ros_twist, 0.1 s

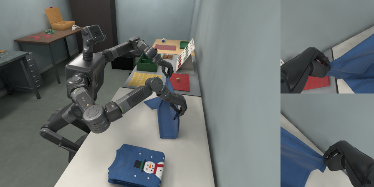R 636 -274 188, 19 2 -98, 98 10 19, 0, tips 17 45 122, 23 59 126, 4 57 125, -12 52 122, -27 53 109. L 592 150 189, 15 2 -99, -98 -11 -16, 0, tips 16 -44 122, 19 -59 125, 4 -57 125, -12 -53 122, -28 -54 109. Base. Camera 511 -1007 747, -9 84 -53, 99 11 1

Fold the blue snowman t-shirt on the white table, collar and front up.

right_twist: {linear: {x: -0.063, y: -0.010, z: -0.031}, angular: {x: 0.01, y: -0.14, z: 0.00}}
right_gripper: {position: 0.000}
right_thumb: {thumb_x: 0.000, thumb_y: 0.000, thumb_z: 0.000}
right_index: {index_x: 0.000, index_y: 0.000, index_z: 0.000}
right_middle: {middle_x: 0.000, middle_y: 0.000, middle_z: 0.000}
right_ring: {ring_x: 0.000, ring_y: 0.000, ring_z: 0.000}
right_little: {little_x: 0.000, little_y: 0.000, little_z: 0.000}
left_twist: {linear: {x: -0.058, y: -0.008, z: -0.033}, angular: {x: 0.01, y: -0.06, z: -0.01}}
left_gripper: {position: 0.000}
left_thumb: {thumb_x: 0.000, thumb_y: 0.000, thumb_z: 0.000}
left_index: {index_x: 0.000, index_y: 0.000, index_z: 0.000}
left_middle: {middle_x: 0.000, middle_y: 0.000, middle_z: 0.000}
left_ring: {ring_x: 0.000, ring_y: 0.000, ring_z: 0.000}
left_little: {little_x: 0.000, little_y: 0.000, little_z: 0.000}
cmd_vel: {linear: {x: 0.000, y: 0.000}, angular: {z: 0.00}}
